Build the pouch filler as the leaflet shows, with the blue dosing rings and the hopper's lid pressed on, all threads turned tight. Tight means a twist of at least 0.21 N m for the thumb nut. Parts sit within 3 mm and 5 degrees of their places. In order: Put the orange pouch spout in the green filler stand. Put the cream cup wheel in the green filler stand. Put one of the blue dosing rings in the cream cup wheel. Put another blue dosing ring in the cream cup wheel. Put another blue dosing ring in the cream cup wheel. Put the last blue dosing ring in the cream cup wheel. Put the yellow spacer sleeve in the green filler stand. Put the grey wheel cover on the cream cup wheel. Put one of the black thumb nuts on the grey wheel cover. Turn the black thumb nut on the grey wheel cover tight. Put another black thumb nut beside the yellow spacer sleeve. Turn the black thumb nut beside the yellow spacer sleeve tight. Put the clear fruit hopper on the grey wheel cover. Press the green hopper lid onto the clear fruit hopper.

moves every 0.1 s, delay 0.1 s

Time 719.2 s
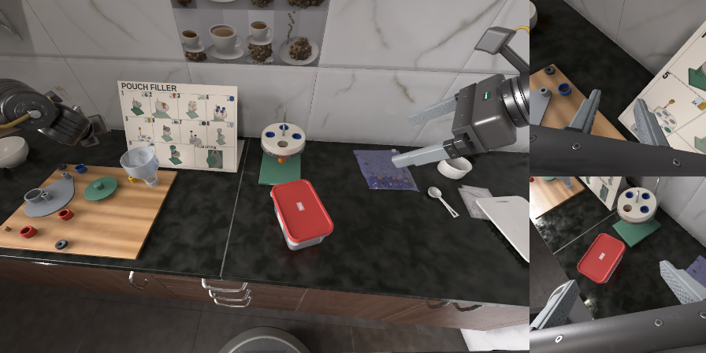C548 R562563328450577540554491584110e649534278 L360609391458562566585500553046e359549292

L446534497501490501500
L448536498501490501500
L450539497501491500500
L456539498501492500500
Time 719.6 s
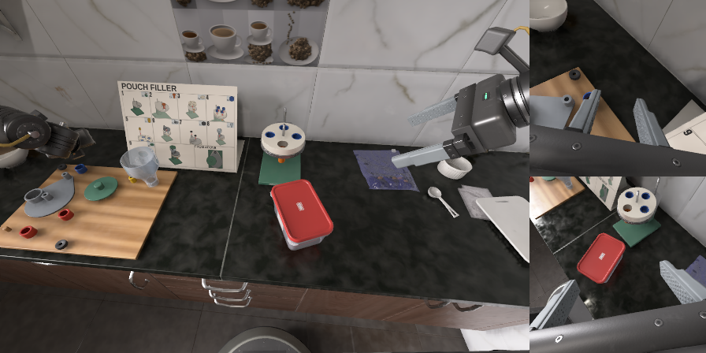C548 R562563328450577540554491584110e649534278 L342621390450561561578500563046e358553291

L464537498501494500500
L477530499501496501500
L489523499
L498513500
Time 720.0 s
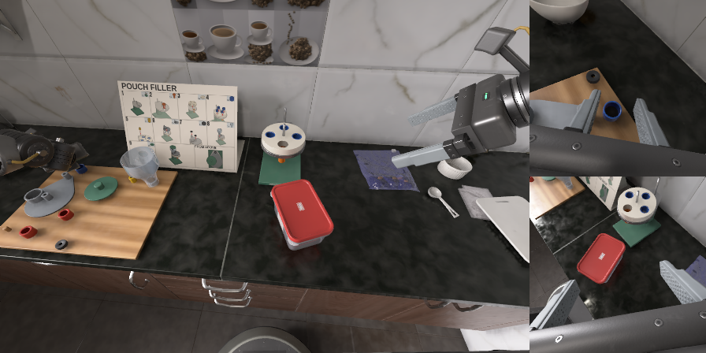C548 R563563328450577540554491584110e649534278 L329634389445560558572500569046e360561292

L501505500500500500500
hold
hold
hold
L499504502
